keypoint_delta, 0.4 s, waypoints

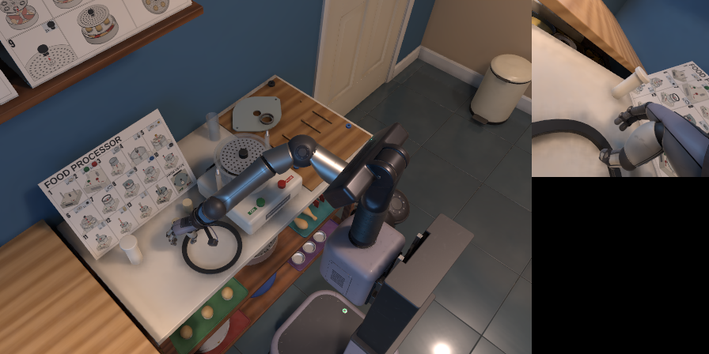R -253 1211 667, -9 100 -1, -100 -9 -3, 41, tips 12 13 104, 20 66 105, 5 66 105, -8 33 55. Base. Camera 1257, 0 80 61, 100 0 0

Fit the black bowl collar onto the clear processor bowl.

R500504499504501501495500501t500500500i500500500m500501500r500500500 B500500500
